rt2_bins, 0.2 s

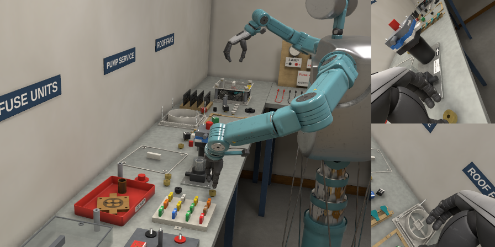R 473 -339 345, 1 0 -100, 97 26 0, 36, tips 14 21 124, 24 72 125, 6 73 125. L 415 391 56, 0 0 -100, -41 91 0, 31, tips 15 -24 124, 24 -70 126, 6 -70 126. Base. Camera 190 1695 699, 23 -92 -32, -97 -26 4

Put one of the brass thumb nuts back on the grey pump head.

0 128 128 128 128 128 128 159 128 128 128 128 128 128 128 128 128 128 128 127 128 128 128 173 128 128 128 128 128 128 128 128 128 128 128 128
